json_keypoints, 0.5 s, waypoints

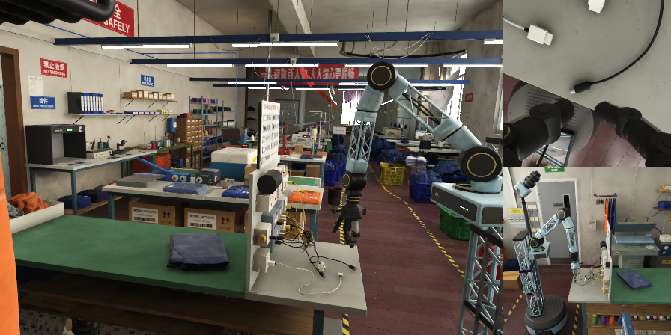R 486 -175 131, 2 8 -100, 16 -98 -7, 19, tips 0 -25 175, 30 124 158, 0 17 177, -30 123 159. Base. Camera 876 1412 702, 4 -99 -15, -100 -5 3
{"arm": {"points": [484.0, -185.0, 250.8, 483.2, -156.1, 132.7, 489.6, -194.8, 129.8], "thumb": [0.0, -25.2, 175.4], "index": [30.3, 124.0, 157.5], "middle": [0.0, 17.4, 176.6], "ring": [-30.3, 122.8, 158.8]}, "base": [0.0, 0.0, 0.000]}

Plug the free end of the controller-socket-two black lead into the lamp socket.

{"arm": {"points": [471.6, -183.6, 215.1, 487.2, -155.7, 97.6, 465.1, -191.0, 93.7], "thumb": [0.0, -24.2, 175.8], "index": [30.3, 124.2, 156.5], "middle": [0.0, 21.3, 177.9], "ring": [-30.3, 125.4, 156.2]}}
